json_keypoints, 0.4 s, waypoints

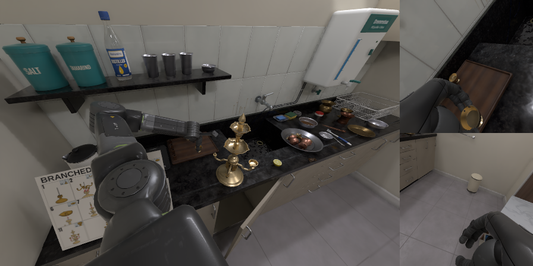R 96 -732 221, 9 32 -94, 96 -27 0, 19, tips 15 30 124, 23 64 125, 7 64 125, -10 40 66, -22 39 59. L 333 551 123, 0 0 -100, -63 -78 0, 34, tips 15 -22 125, 24 -71 125, 6 -70 126, -10 -42 57, -22 -42 52. Base. Head 57 38. Camera 34 72 666, 43 66 -62, 84 -54 0
{"right": {"points": [84.6, -770.2, 334.6, 76.9, -726.6, 221.4, 114.6, -737.4, 221.5], "thumb": [15.1, 29.8, 123.8], "index": [23.2, 64.1, 125.2], "middle": [6.5, 64.1, 125.5], "ring": [-10.1, 40.3, 65.8], "little": [-21.8, 39.4, 59.4]}, "left": {"points": [332.4, 551.5, 242.6, 315.8, 530.4, 122.6, 349.8, 572.3, 122.6], "thumb": [15.2, -21.5, 124.6], "index": [23.7, -70.7, 125.1], "middle": [6.3, -70.2, 125.7], "ring": [-10.3, -42.3, 56.9], "little": [-21.9, -41.7, 51.7]}, "base": [0.0, 0.0, 0.000], "head": [0.998, 0.663]}

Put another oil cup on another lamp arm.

{"right": {"points": [86.0, -770.4, 334.5, 77.6, -727.0, 221.2, 115.4, -737.5, 221.2], "thumb": [14.3, 29.5, 123.8], "index": [23.2, 63.3, 125.3], "middle": [6.3, 64.0, 124.7], "ring": [-10.2, 40.3, 65.4], "little": [-21.6, 38.7, 58.7]}, "left": {"points": [356.2, 476.6, 302.6, 339.8, 465.2, 182.6, 372.4, 488.5, 182.6], "thumb": [15.9, -30.3, 123.3], "index": [23.2, -67.1, 124.4], "middle": [6.3, -65.4, 124.4], "ring": [-10.4, -42.8, 56.4], "little": [-21.5, -41.6, 51.8]}, "base": [0.0, 0.1, -0.001]}
